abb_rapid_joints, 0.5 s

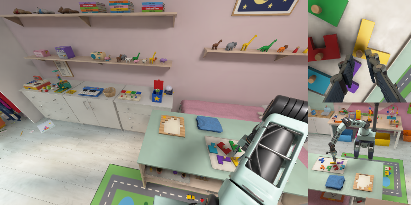R joints 37 57 -7 86 9 37 -2, 446 -370 66, 0 0 -100, -72 -70 0, 26. Torso joints 443. Base. Camera 5 150 812, 78 14 -61, 17 -98 0
MoveAbsJ [36.9,57.1,-6.9,86.3,9.3,37.1,-2.2], vmax, fine, tool0;
g_MoveTo 25.7;
Set_torso [442.5];
Set_base [0.0,0.0,0.0];

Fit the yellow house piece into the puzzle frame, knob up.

MoveAbsJ [37.2,60.1,-6.6,85.1,9.6,35.3,-2.4], vmax, fine, tool0;
Set_base [-0.1,-0.2,0.0];
